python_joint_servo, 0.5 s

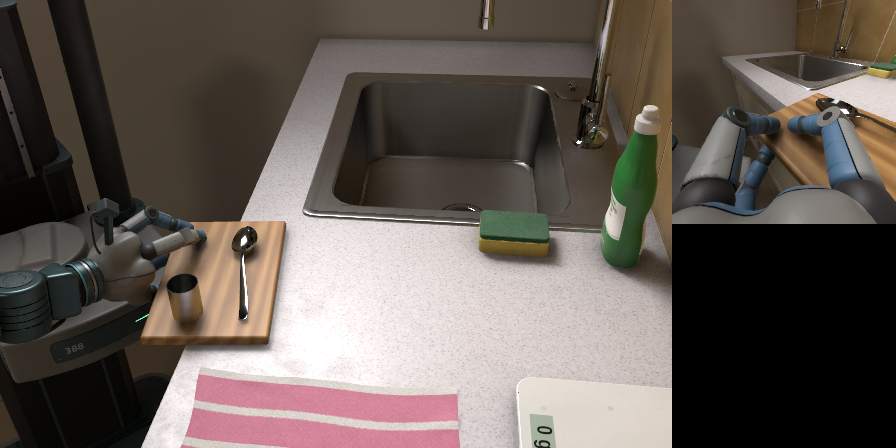R joints 107 -110 36 134 -80 10 52, 214 177 908, -19 96 -20, 72 0 -69, 21, tips 0 -20 154, 20 0 154, 0 20 154, -20 0 154. Torso joints 476. Camera 1053 -148 1549, -67 47 -58, 59 80 -4
arm.servo_j([1.872, -1.915, 0.634, 2.347, -1.393, 0.179, 0.914])
arm.gripper.move(0.021)
arm.move_thumb(0.000, -0.020, 0.154)
arm.move_index(0.020, 0.000, 0.154)
arm.move_middle(0.000, 0.020, 0.154)
arm.move_ring(-0.020, 0.000, 0.154)
torso.move(0.476)

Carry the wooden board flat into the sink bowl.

arm.servo_j([1.828, -1.912, 0.539, 2.339, -1.405, 0.163, 1.015])
arm.gripper.move(0.006)
arm.move_thumb(0.000, -0.005, 0.146)
arm.move_index(-0.007, 0.000, 0.137)
arm.move_middle(0.000, -0.008, 0.136)
arm.move_ring(0.004, 0.000, 0.139)
